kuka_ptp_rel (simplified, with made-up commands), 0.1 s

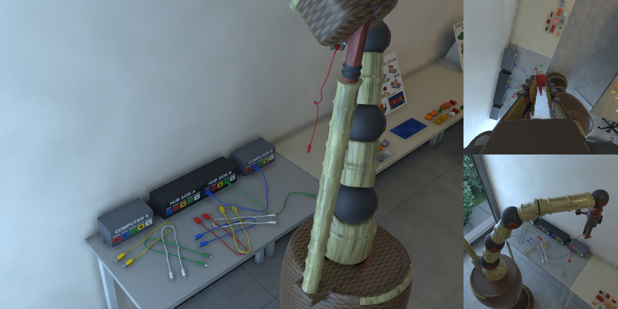R joints 38 21 3 61 0 94 24, 527 -383 681, 0 -1 -100, -88 -48 1, 19. Torso joints 341. Base. Camera -592 879 1423, 65 -46 -61, -57 -82 3

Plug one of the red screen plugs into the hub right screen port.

PTP_REL {A1 -0.30, A2 -0.02, A3 0.02, A4 0.01, A5 -0.22, A6 0.08, A7 -3.57}
GRIP(9.3)
